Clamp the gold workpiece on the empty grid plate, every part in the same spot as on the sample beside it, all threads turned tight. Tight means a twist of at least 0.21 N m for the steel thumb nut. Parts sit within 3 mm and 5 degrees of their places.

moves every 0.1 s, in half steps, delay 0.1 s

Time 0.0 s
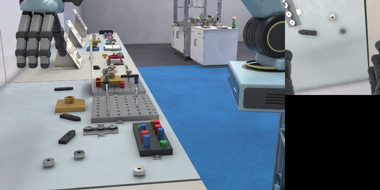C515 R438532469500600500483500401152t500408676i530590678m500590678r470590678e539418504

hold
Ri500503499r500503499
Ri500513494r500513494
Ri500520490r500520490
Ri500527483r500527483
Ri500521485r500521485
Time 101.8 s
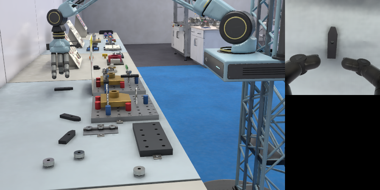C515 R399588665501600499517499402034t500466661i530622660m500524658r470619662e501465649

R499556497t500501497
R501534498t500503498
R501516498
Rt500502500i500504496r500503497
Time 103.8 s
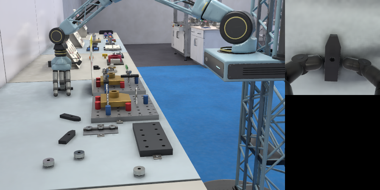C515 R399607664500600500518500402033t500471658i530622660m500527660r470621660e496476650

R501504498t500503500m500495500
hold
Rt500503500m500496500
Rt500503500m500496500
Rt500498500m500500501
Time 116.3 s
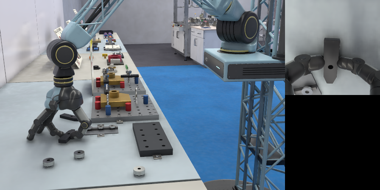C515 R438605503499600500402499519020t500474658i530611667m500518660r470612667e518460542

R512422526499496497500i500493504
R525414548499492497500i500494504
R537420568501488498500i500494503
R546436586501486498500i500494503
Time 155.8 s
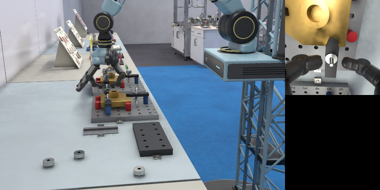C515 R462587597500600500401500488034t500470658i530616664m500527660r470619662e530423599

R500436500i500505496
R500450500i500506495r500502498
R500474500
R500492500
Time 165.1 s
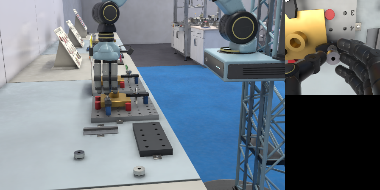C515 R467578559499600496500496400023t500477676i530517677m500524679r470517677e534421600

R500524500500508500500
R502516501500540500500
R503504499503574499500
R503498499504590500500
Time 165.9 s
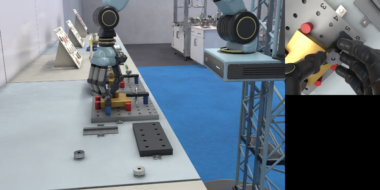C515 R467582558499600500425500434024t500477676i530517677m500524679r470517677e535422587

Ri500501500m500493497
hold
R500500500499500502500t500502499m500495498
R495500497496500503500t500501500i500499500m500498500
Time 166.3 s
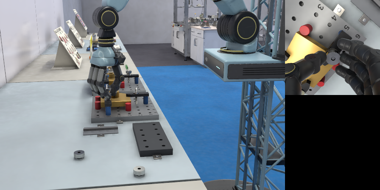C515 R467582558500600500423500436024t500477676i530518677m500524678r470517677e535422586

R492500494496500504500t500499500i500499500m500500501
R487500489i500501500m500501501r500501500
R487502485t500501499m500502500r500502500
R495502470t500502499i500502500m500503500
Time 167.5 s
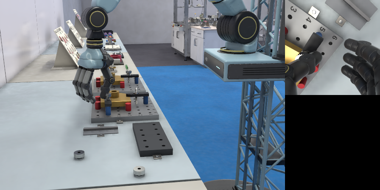C515 R456582548497600498423497436040t500468674i530531678m500532679r470531678e530427580

R504502549t500497501
R525502539
R539502529t500493502
R549502509t500491503
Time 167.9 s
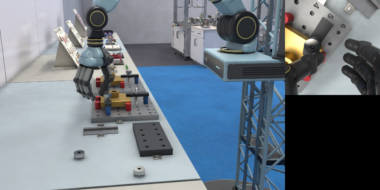C515 R457582557497600498423496436036t500472673i530531678m500532679r470531678e530426585

R551500488t500490503
R541500467t500493502
R523500458t500497501
R501500458t500500501
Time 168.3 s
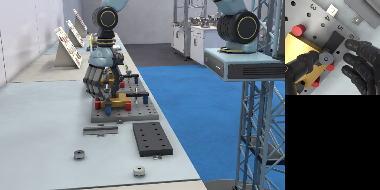C515 R466582555497600498423496436047t500461677i530531678m500532679r470531678e535423585

R484500461t500502500
R471500470t500505499
R458500481t500507498
R451500504t500509498
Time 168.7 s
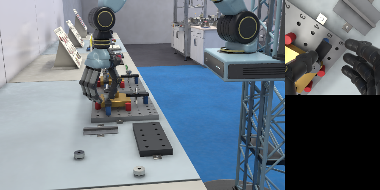C515 R462582546497600498423497436049t500460677i530531678m500532679r470531678e533425580

R455500527
R473500545t500503499
R497502550t500500501
R518502545t500498501
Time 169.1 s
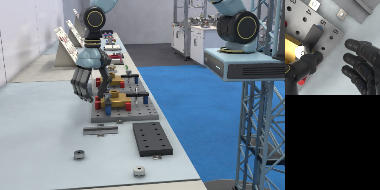C515 R454582552497600498423497436038t500471674i530531678m500532679r470532678e529427582

R534502535t500495501
R545502518t500492502
R552502499t500489502
R550502476t500488502
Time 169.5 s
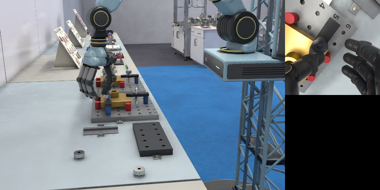C515 R459582559496600498423496436037t500472675i530531678m500532679r470532678e532424586

R536502455t500493501
R513500453t500498501
R491500460t500501500
R476500468t500503500
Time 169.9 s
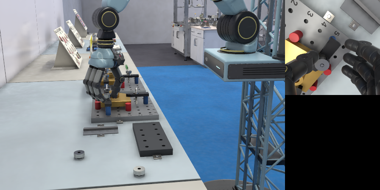C515 R466582550497600498423496436048t500460677i530531678m500532679r470532678e535423583

R462500477t500505499
R453500495t500507499
R451500518t500507499
R463500542
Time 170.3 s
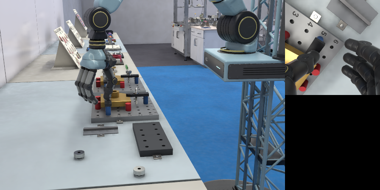C515 R458582546497600498423497437043t500465676i530531678m500532679r470532678e531426580

R487502552t500501500
R512500548
R530502538t500497501
R542502523t500495501
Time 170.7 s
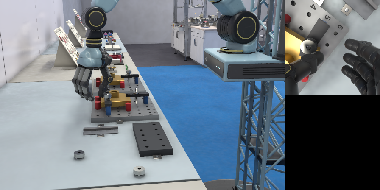C515 R455582556497600498423496436036t500473674i530531678m500532679r470532678e529426585

R550502507t500491502
R550502485t500489502
R546502462t500491502
R522502453t500497501
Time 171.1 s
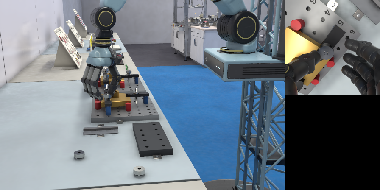C515 R464582557497600498423496436045t500463676i530531678m500532679r470532678e533423586

R500500455
R481500462t500503500
R469500473t500504499
R457500487t500507499
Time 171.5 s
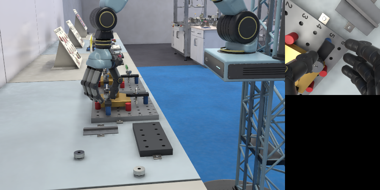C515 R464582548497600498423497436049t500459677i530531678m500532679r470532678e534424581

R452500507t500507498
R459500533t500507498
R478502549t500503499
R502502550
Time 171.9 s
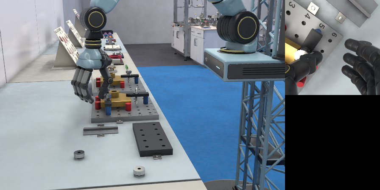C515 R455582550497600498423497436039t500469675i530531678m500532679r470532678e529427581

R522500540t500498501
R537502530t500496501
R546502514t500492502
R552502495t500490503
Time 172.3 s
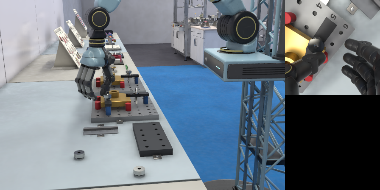C515 R458582558496600498423496436034t500474674i530531678m500532679r470532678e530425586

R550502471t500489503
R533504452t500493502
R509502451
R488500461t500501500
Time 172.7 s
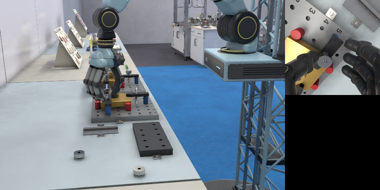C515 R466583552497600498423496436048t500461677i530531678m500532679r470532678e534423584

R473500469t500503499
R460500482t500505499
R452500498t500507498
R455500522t500507498
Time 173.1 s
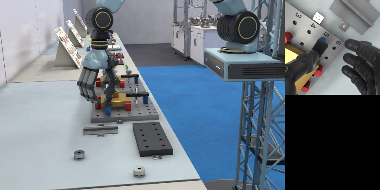C515 R460583546497600498423497437048t500461677i530531678m500532679r470532678e532426580

R464500545t500505499
R492502552t500502500
R515502546t500499501
R532500534t500497501
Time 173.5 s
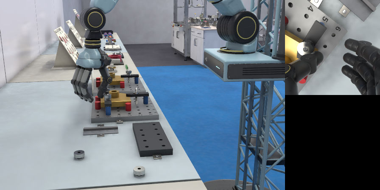C515 R455583554497600498423496436037t500471675i530531678m500532679r470532678e528427584

R543502522t500493501
R552502504t500489502
R557502488t500484504
R563508482496502500500t500480505
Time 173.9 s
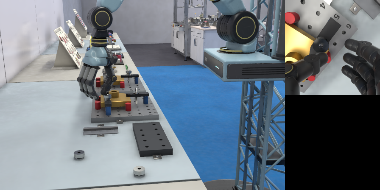C515 R460582559495600498424495436028t500480671i530531678m500532679r470532678e532424587

R560516479493502505500t500477506
R538518483t500480505
R507506499t500497501
R499498506t500505499
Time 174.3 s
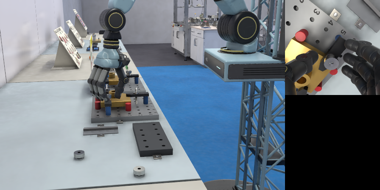C515 R469584556493600495424492436050t500458677i530531678m500532679r470532678e537421586

Rt500508498
R499498502t500503499i500499500m500497499r500498500
Rt500504499i500496500m500494499r500495500
Rt500505500
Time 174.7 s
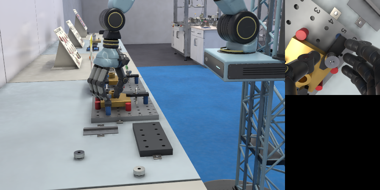C515 R468583557493600495423492436043t500464676i530531678m500530678r470531678e537421587

R501500498i500496500m500495500r500495500
Rt500505500i500496500m500496500r500495500
Rt500505500i500496500m500496500r500495500
Rt500505500i500496500m500496500r500495500
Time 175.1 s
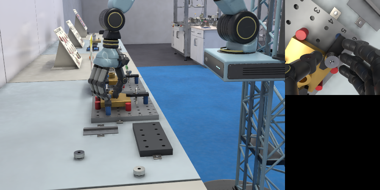C515 R468583556493600495423492436032t500469676i530526678m500524678r470524678e536421587

Rt500504500i500496500m500496500r500495500
Rt500504500i500496500m500496500r500495500
Rt500504500i500496500m500501500r500495500
Rt500504500i500496500m500501500r500495500
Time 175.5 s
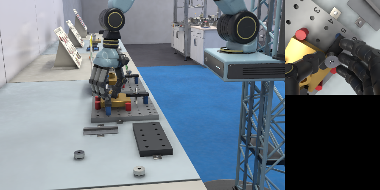C515 R468583556493600495423492436024t500474676i530521678m500521678r470519678e536421587

Rt500499500i500496500r500495500
Rt500499500i500496500r500495500
Ri500496500r500495500
Ri500496500r500495500
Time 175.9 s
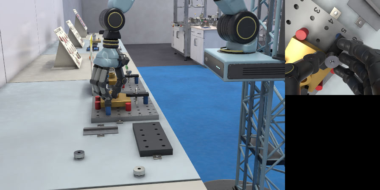C515 R468583556493600495423492436025t500474676i530516678m500522678r470513678e536421587

Ri500496500r500495500
Ri500496500
Ri500496500r500497500
Ri500496500
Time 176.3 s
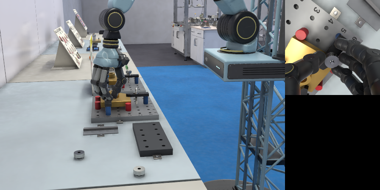C515 R468583556493600495423492436025t500474676i530512678m500522678r470509679e536421587

Ri500496500
Rt500505498i500499499m500497499r500496498
Rt500511496i500497498m500494498r500493497
R500500500498510499500t500512496i500497498m500494498r500493497
R498500499498546499500t500513496i500496498m500493498r500493497
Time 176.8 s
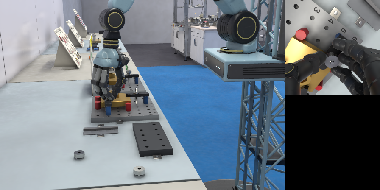C515 R468583557493600495423492436022t500476675i530508677m500521678r470507678e536421587

R496500498498582499500t500515494i500495498m500491497r500492496
R495500497498596499500t500515494m500489496r500492496e522502433
R494500499500596500500m500489497r500489495
R493500501500594500500t500517493i500497499m500488496r500487494
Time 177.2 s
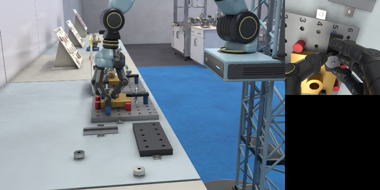C515 R468584556492600497402492481019t500479674i530503675m500521678r470508678e539421578

R493500501500592500500t500519492m500487496r500485494
R494500504500586500500t500521491i500497498m500486495r500485493
R492500503502574501500t500522491i500497499m500482494r500490496
R492500503503568499500i500497499m500481493r500497499
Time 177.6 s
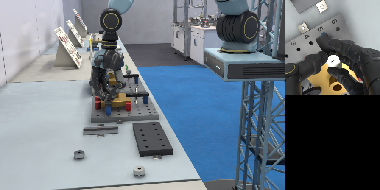C515 R467583556492600503412492546021t500479674i530500674m500523678r470500675e543423566

R493500505501566498500
R495500506500564500500t500521491r500494498
R496502507500564500500
R496502507500566500500r500490496
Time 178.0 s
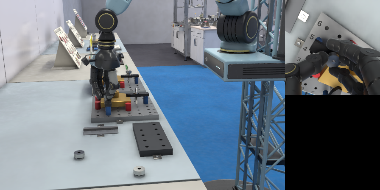C515 R466583556495600506444492582019t500480675i530497673m500522678r470504677e545426557

R498502508501568498500
R500502509501568498500
R500502509501566498500
R500502509500566500500
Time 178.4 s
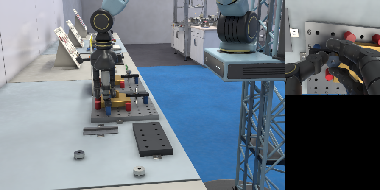C515 R465583557499600507489492599018t500480675i530497673m500522678r470504678e545430550

R503502508500566500500i500499500r500487494
R504502506501548498500
R503504504501522498500r500483492
R503504504
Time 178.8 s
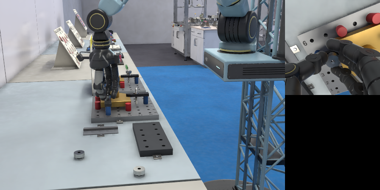C515 R465583558503600507531493595019t500479675i530497673m500521678r470507679e545433545

hold
Rt500521491m500483494r500484493
Rt500510496m500492498r500492497
R503502504t500499500m500499500r500499500
Ri500501500m500501500r500501500
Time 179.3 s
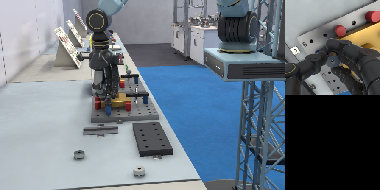C515 R465583558503600507533492594020t500478675i530496673m500522678r470508679e545433544

R504502502
R502502501t500501499i500502500m500501499r500501499
R502500501500502500500t500500499i500503500m500501499r500502499
R501490503t500496499i500508501m500505499r500506499
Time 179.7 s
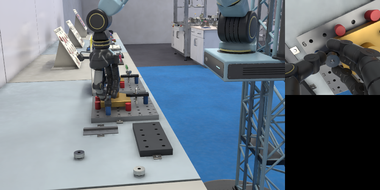C515 R465583559503600507534492594025t500476675i530498672m500524678r470509679e546433544

R501474503t500490500i500518504m500509500r500513499
R498462486500490500500t500485501i500524505m500511501r500517500
R496456460500478500500i500525504m500510500r500518500
R492464427499460502500t500493501i500518502m500505500
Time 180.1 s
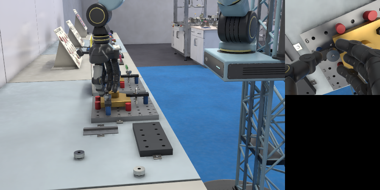C515 R465577557503600507530493595045t500465675i530518677m500533678r470523678e548431545

R490482394497440501500t500499500m500501500
R485494378497430501500t500501500i500505500m500498500
R485498374496430500500t500503500m500497500
R485498374496430500500t500503500m500497500
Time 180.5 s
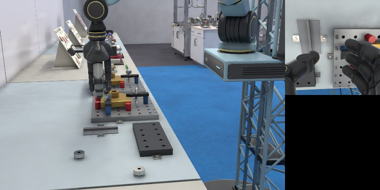C515 R462573534499600506486494599050t500462676i530532678m500536678r470533678e551430544

R485498374496428500500t500503500m500497500
R485500374496428500500e482528478
R487500375496430498500m500499500e479532476
R487498375495430497500e473536478
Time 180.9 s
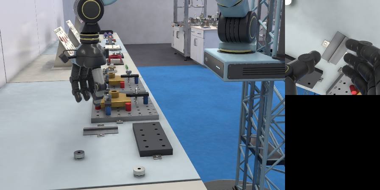C515 R459573506498600503437496577044t500465676i530532678m500533678r470533678e548435539

R485498374495428497500
R485504374496428498500
R484512376496430498500
R488540404496448498500
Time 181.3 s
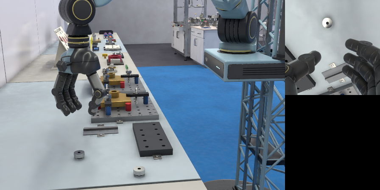C515 R456573478499600501406499533044t500465676i530532678m500533678r470533678e542445533

R492578449498472499500
R497590483497490501500
R499574497497498501500
R499546502
